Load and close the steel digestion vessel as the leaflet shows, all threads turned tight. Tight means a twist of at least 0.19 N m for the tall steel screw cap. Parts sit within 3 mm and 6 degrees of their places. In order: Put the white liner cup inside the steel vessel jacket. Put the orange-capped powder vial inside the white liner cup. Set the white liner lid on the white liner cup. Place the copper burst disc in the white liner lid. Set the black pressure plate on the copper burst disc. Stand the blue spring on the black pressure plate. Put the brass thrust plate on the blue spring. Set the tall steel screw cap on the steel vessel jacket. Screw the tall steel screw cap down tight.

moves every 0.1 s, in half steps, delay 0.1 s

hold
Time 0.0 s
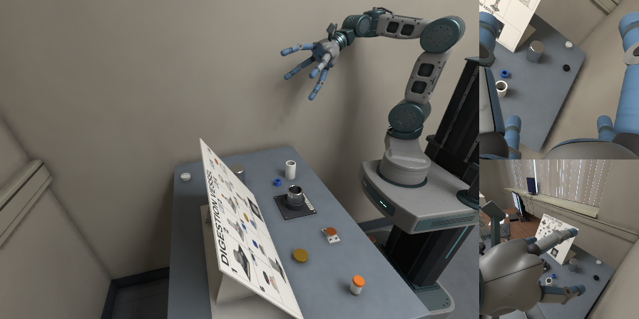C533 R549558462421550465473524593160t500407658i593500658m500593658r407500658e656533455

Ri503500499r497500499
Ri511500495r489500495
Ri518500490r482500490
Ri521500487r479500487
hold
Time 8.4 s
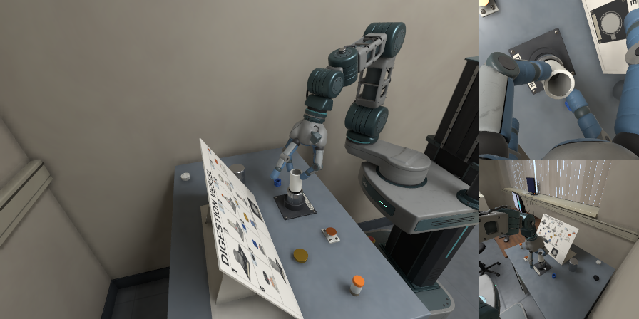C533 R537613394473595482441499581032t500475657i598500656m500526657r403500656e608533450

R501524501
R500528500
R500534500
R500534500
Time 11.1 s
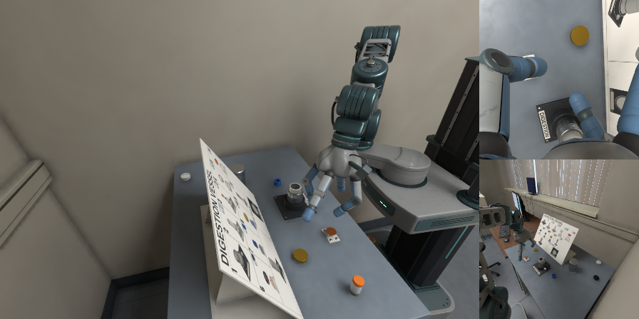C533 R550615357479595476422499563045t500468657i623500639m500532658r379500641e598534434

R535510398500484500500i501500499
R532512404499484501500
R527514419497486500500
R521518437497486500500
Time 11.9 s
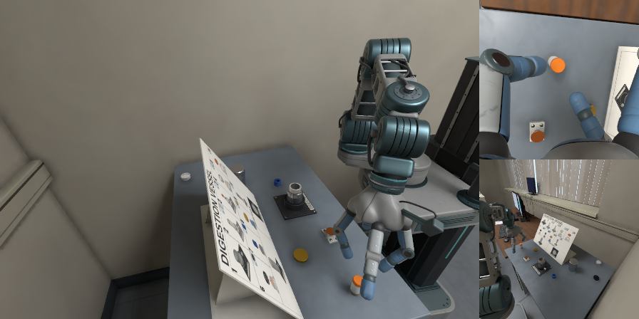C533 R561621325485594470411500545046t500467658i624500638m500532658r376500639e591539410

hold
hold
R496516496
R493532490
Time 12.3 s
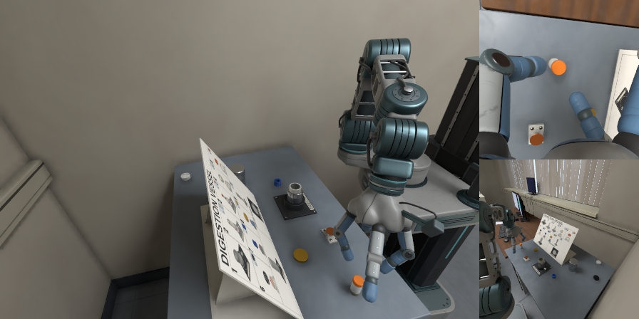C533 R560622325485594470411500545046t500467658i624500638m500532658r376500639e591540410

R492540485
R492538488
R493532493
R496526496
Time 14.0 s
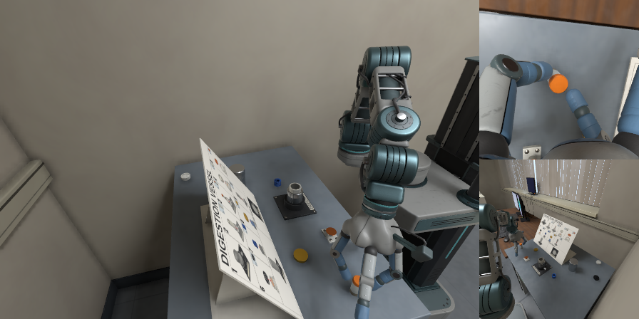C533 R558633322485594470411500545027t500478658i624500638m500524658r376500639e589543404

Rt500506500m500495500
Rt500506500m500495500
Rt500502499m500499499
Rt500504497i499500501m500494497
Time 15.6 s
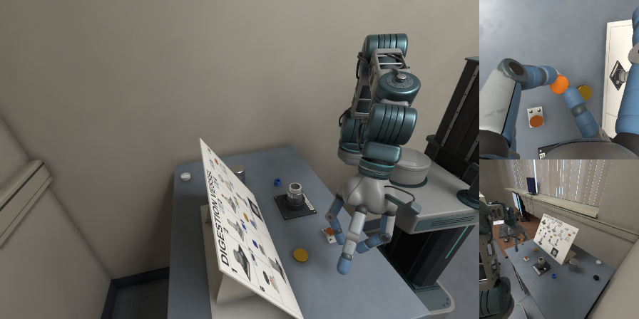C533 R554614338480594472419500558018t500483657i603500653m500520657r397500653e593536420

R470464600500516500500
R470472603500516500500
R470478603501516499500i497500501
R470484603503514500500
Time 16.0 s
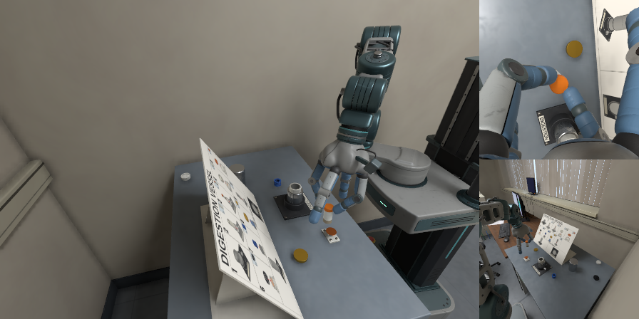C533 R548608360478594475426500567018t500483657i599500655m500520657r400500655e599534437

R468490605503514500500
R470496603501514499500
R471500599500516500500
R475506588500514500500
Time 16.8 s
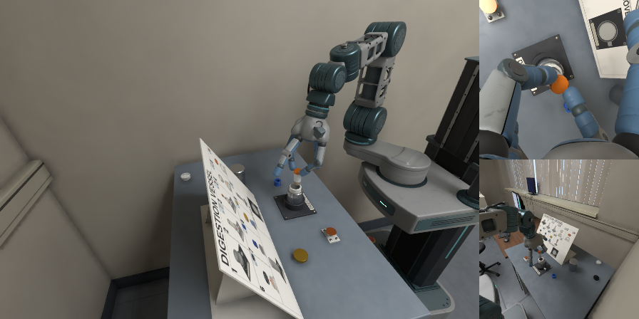C533 R538609393473594480439500580018t500483657i597500656m500520657r400500655e609533451

hold
R500502500
hold
hold
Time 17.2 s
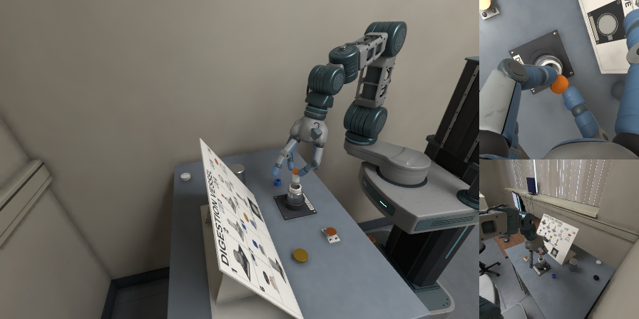C533 R537610394473594480442500581018t500483657i597500656m500520657r400500655e610533451

R500506497507500505500
R500516497511500509500
R500536497510500508500
R500552500
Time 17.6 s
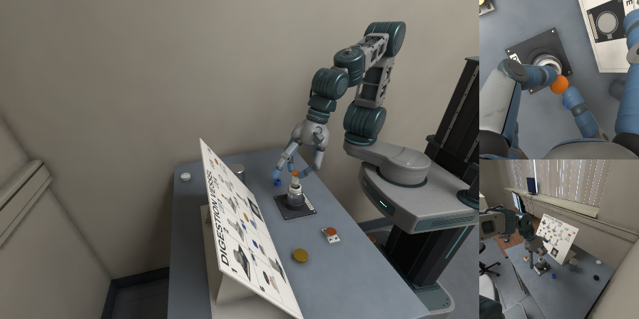C533 R537613394469594485442494581018t500483657i597500656m500520657r400500655e609533451

R500548500
R501534499
R501518499
R500510500
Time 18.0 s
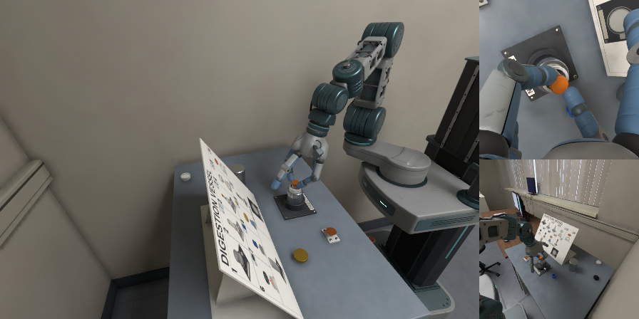C533 R537622394469594486442493581018t500483657i597500656m500520657r400500655e607533448

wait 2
Rt500505498m500489495
Rt500506497m500488494
Rt500505498m500490495
Rt500502499m500497498
Rt500499500m500501500
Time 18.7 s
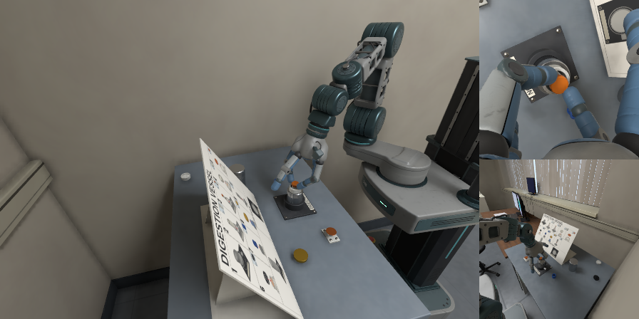C533 R537622394469594486442493581018t500483657i597500656m500520657r400500655e606533448

Rt500497500m500503500
R500500500t500494500m500505500
R500498500t500479500i512500493m500517499r488500493
R500494500t500475500i518500490m500515500r482500488
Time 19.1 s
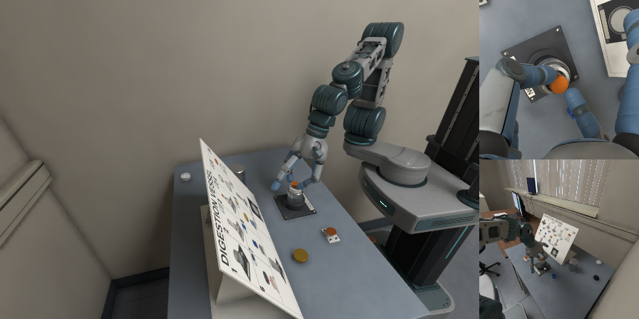C533 R537622394469594486442493581023t500481657i597500656m500523657r400500655e606533448

R500494500t500485500m500511500r482500488
Rt500496500i517500488r486500489
Ri511500491r491500492
Ri509500493
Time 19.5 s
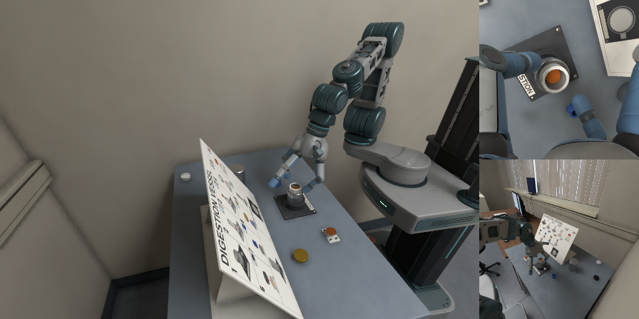C533 R537621394469594486442493581057t500461657i617500644m500537657r381500643e607533448

R500502500r497500497
R500514500t500501500r498500498
R500524500i501500499
R500522500
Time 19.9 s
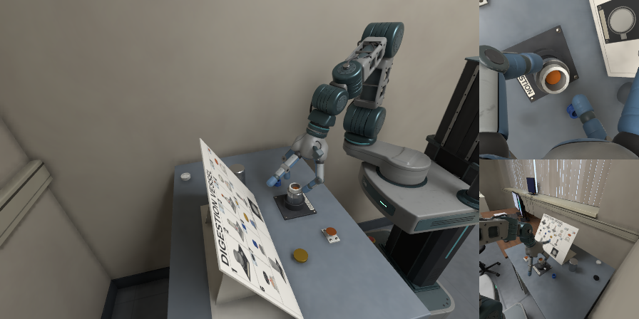C533 R537623394469594486442493581056t500462657i624500638m500537657r377500639e606533448

R500512500
R500506500
hold
hold
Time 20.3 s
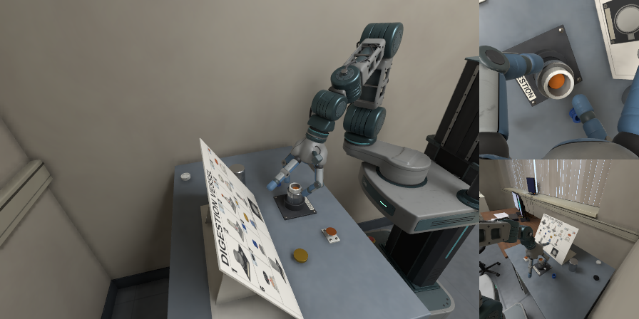C533 R537626394469594486442493581056t500463657i624500638m500537657r376500638e605533447

hold
Rt500504500m500495500
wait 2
Rt500504500m500495500
Rt500504500m500495500
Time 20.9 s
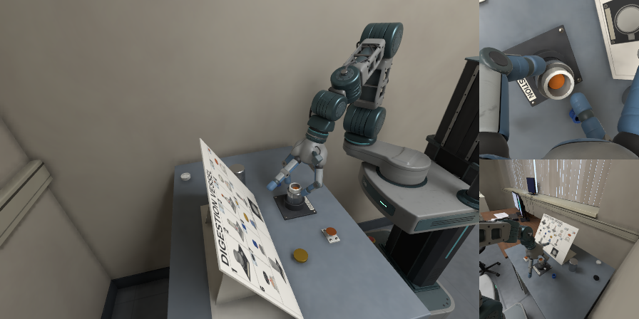C533 R537626394469594486442493581048t500466657i624500638m500533657r376500638e605533447

hold
Rt500504500m500495500
Rt500504500m500495500
hold
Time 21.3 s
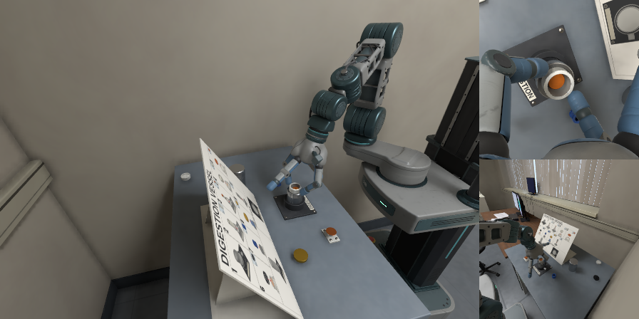C533 R537626394469594486442493581039t500470657i624500638m500528657r376500638e605533447

Rt500504500m500501500
Rt500501500m500496499
Rt500505498i498500502m500490496r504500503
Rt500507496i494500505m500483493r507500506
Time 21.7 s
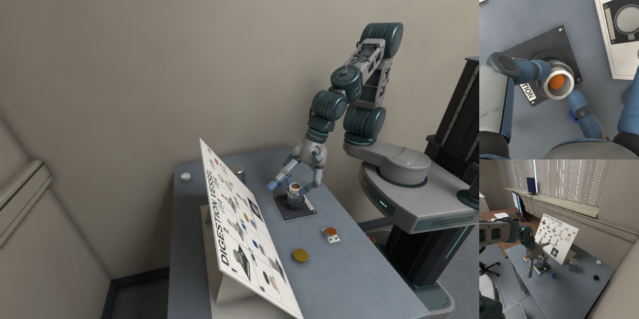C533 R537626394469594486442493581034t500473657i624500638m500526658r377500639e605533447

Rt500509496i493500506
R500496500t500509496i493500506m500484493r507500505
R501488501i493500505r507500505
R500484503497500500500i493500505r507500505
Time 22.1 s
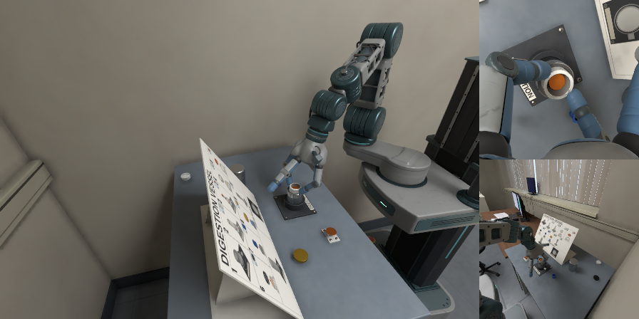C533 R537625394469594486442493581032t500474657i616500645m500525657r385500645e606533447

R498486504493500498500i493500505r507500505
R498490504493500498500i493500505r507500505
R500494503496500498500i493500505r507500504
Ri493500504r507500504
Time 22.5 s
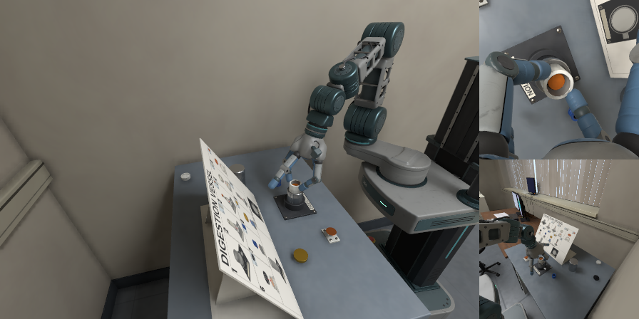C533 R537623395470594482441496581032t500474657i608500651m500525657r393500651e607533449

Ri497500502r508500504
Rr507500504
Ri498500501r506500503
Ri499500500
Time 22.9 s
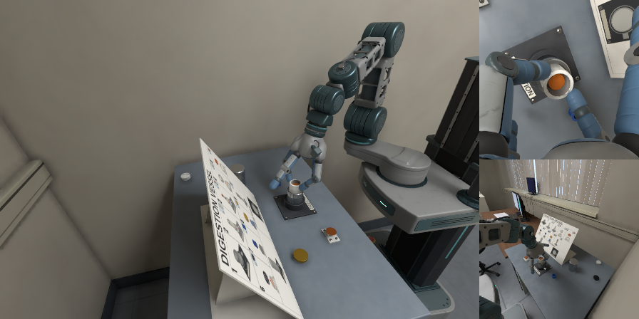C533 R537623395470594482441497581032t500474657i605500653m500525657r401500655e607533449

hold
R500504497503500500500i499500501
R502510496507500502500i496500502
R502512496508500503500
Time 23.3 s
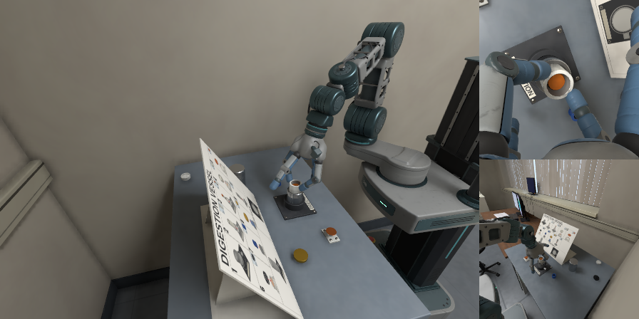C533 R537624394470594484442494581032t500474657i603500654m500525657r403500656e606533448

R501512499i501500499
R500508500i500500499
R500506500i499500500
hold
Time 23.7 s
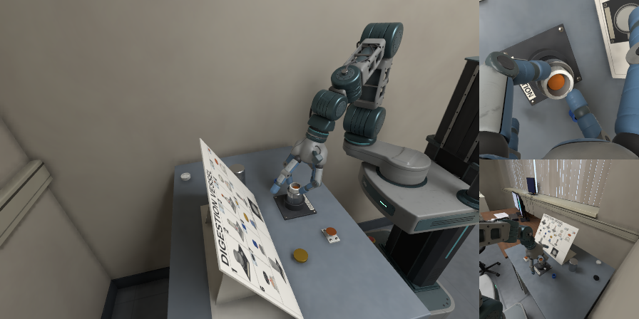C533 R537626394469594486442492581032t500474657i601500654m500525657r403500656e606533447

Ri496500502
hold
hold
R500500500t500504499i500500499m500492497
Rt500499500i502500499m500499500
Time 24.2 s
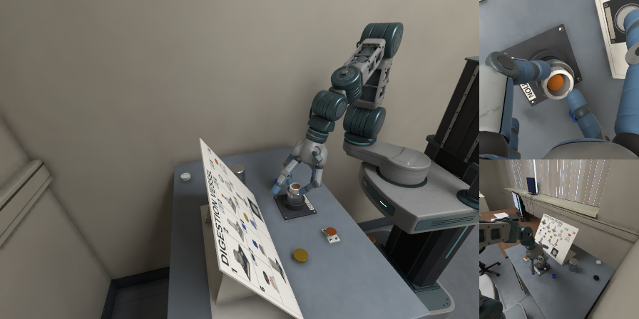C533 R537626394469594486442492581032t500474657i597500656m500525657r403500656e605533447

Rt500498500m500502500
Rt500496500m500504500
R500496500t500490500i507500496m500512500r492500496
R500492500i515500491m500512499r485500492
R500486500i518500489m500508500r485500491
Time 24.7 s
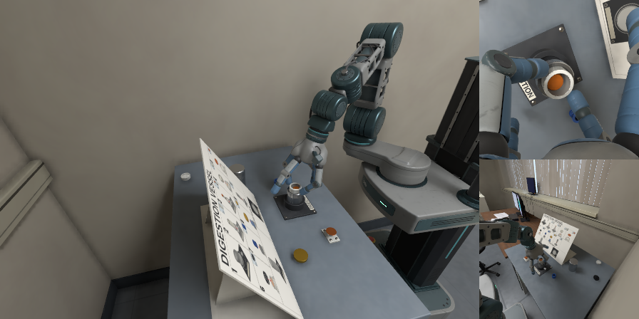C533 R537626394469594486442492581042t500469657i600500654m500530658r402500655e606533447

R500484500i516500489r486500491
R500488500i511500491r487500490
Ri507500494r489500491
Rr492500493
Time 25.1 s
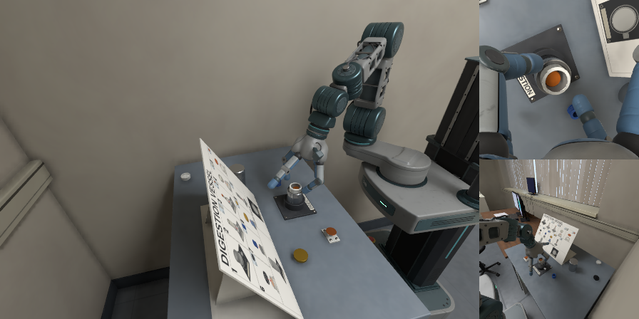C533 R537623394469594486442492581056t500462657i620500642m500538657r382500644e606533448

Ri503500497
hold
R501508499r499500499
R501516499
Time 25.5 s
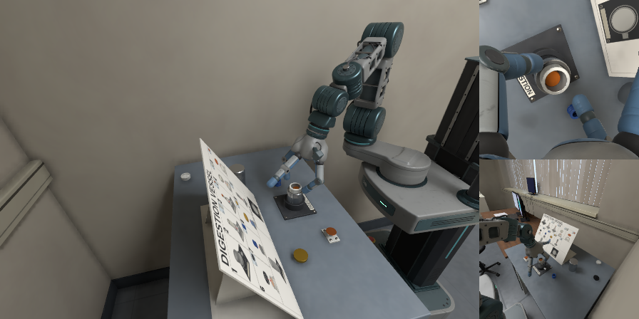C533 R537623394469594486442492581056t500462657i624500638m500538657r377500638e606533448

R500516500
R500512500
hold
hold
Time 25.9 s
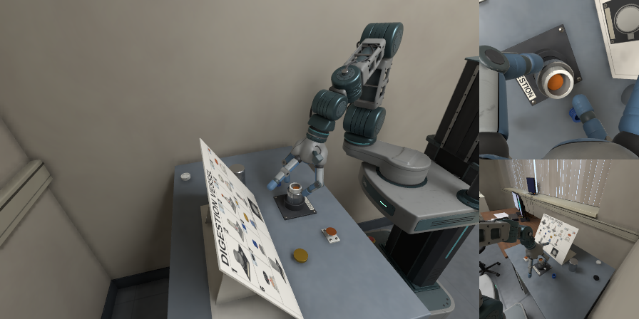C533 R537626394469594486442492581056t500462657i624500638m500538657r376500638e605533447

hold
Rt500504501m500495500
hold
Rt500504500m500495500
Rt500506500m500495500
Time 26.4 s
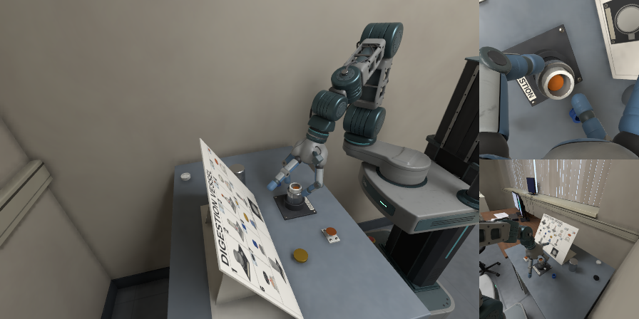C533 R537626394469594486442492581049t500466658i624500638m500534657r376500638e605533447

Rt500506500m500495500
Rm500495500
Rt500505500m500495500
Rt500506500m500495500
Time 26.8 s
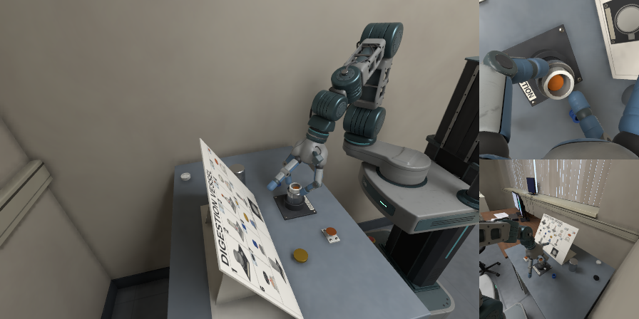C533 R537626394469594486442492581039t500471658i624500638m500529657r376500638e605533447

Rt500506500m500495500
Rt500502499m500497499
Rt500505497i497500503m500490496r502500502
Rt500508495i493500506m500484492r505500504
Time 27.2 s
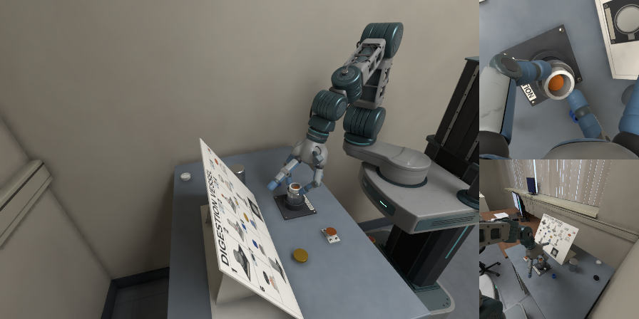C533 R537626394469594486442492581034t500474658i624500638m500527658r376500638e605533447

R500496500t500510495m500484492r507500506
R500490500t500510496i493500505m500484493r507500505
R499486501499500499500i493500505r507500505
R496486501497500494500i493500505r507500505
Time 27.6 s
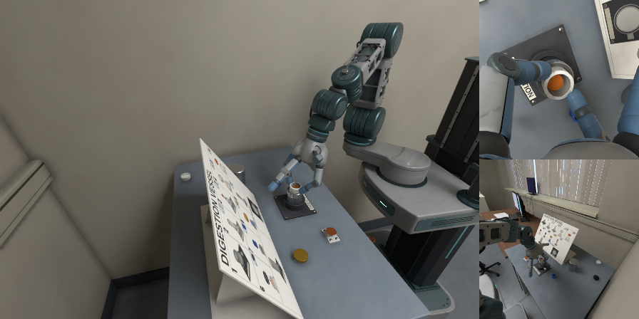C533 R537625394469594486442492581032t500475657i617500644m500526657r382500643e606533447

R496488504498500491500i493500505r507500505
Ri493500505r506500504
Ri493500505r507500504
Ri493500504r506500504
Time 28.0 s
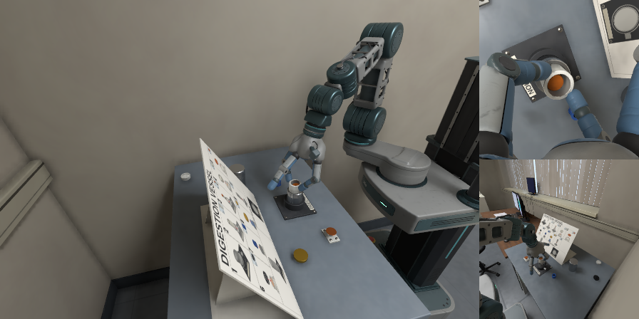C533 R537623394473595485441496581032t500475657i609500650m500526657r390500649e606533448

Ri493500504r505500503
Rr504500503
Ri495500502r505500503
Ri496500502r505500503
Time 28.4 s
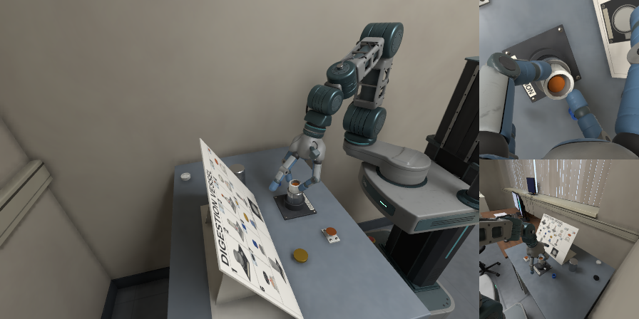C533 R537623394473595485441496581032t500475657i602500654m500526657r396500652e606533448

R501504499500500503500r506500503
R503510497503500506500
R504512499504500507500
R503510500
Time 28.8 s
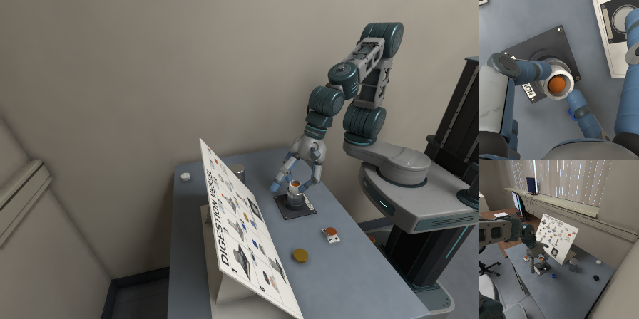C533 R537624394470594486441493581032t500475657i598500656m500526657r402500655e606533447

R503508500
R500506500
R500504500
hold
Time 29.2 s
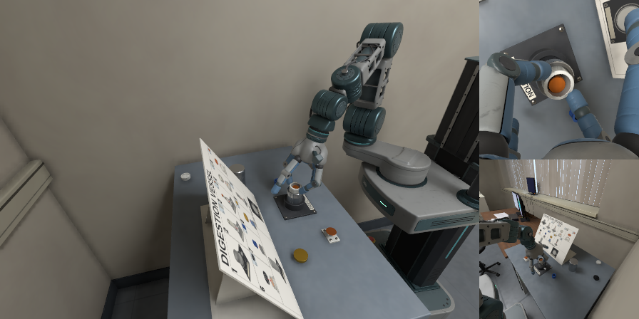C533 R537626394469594486442492581032t500475657i598500656m500526657r402500656e605533447

R500500500
hold
hold
Rt500505498m500492497
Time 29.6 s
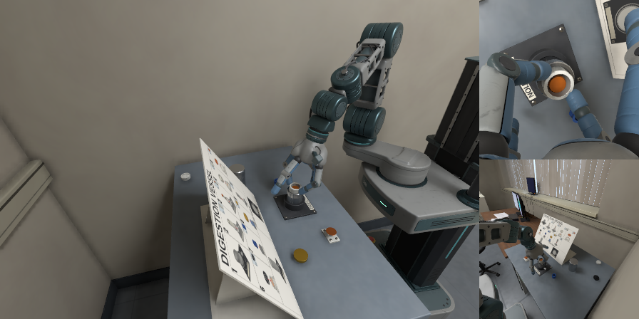C533 R537626394469594486442492581034t500474657i598500656m500526657r402500656e605533447

Rt500499500m500499500
Rt500498500m500502500
Rt500496500m500504500
R500496500t500490500i507500496m500511500r492500496
R500492500t500490500i515500491m500512500r485500492
R500486500i518500489m500508500r485500491
R500484500i514500490m500503500r486500490
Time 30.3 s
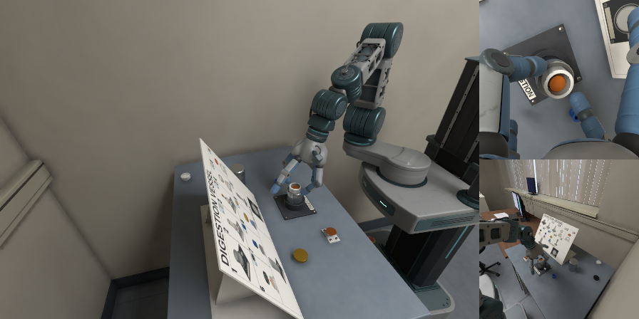C533 R537625394469594486441492581054t500464657i607500651m500537658r394500651e606533448

R500488500i512500491r487500490
Ri509500493
Rr492500494
Ri504500497
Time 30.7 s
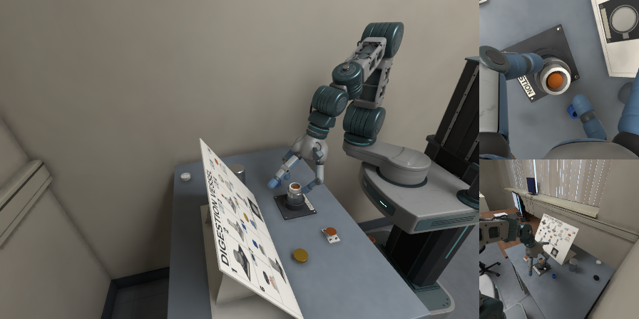C533 R537623394469594486441492581057t500462657i621500641m500538658r380500641e606533448

hold
R500508500i501500499r499500499
R500516500
R500516500
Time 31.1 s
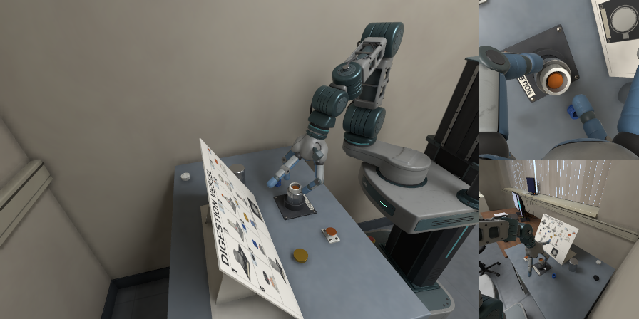C533 R537624394469594486441492581057t500462657i624500639m500538658r376500638e606533447

R501510501
R500504500
hold
hold
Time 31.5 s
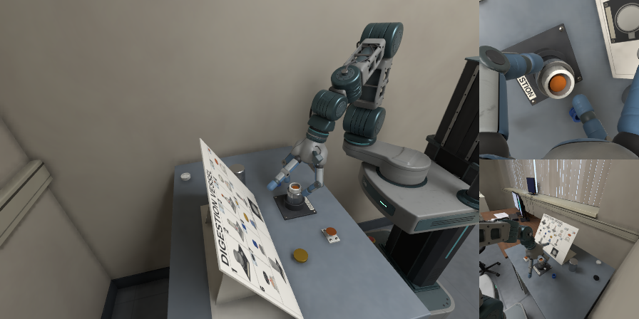C533 R537626394469594486441492581057t500462657i624500638m500538658r376500638e605533447

R500500500
Rt500505500m500495500
hold
Rm500495500
Rt500505500m500495500
Rt500505500m500495500
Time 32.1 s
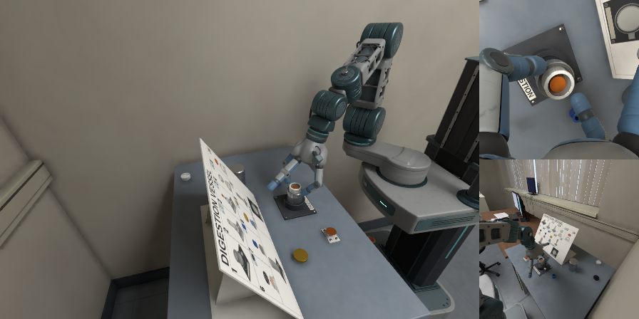C533 R537626394469594486441492581048t500467657i624500638m500534658r376500638e605533447

Rt500505500m500495500
Rt500505500m500495500
Rt500505500m500495500
Rt500505500m500495500
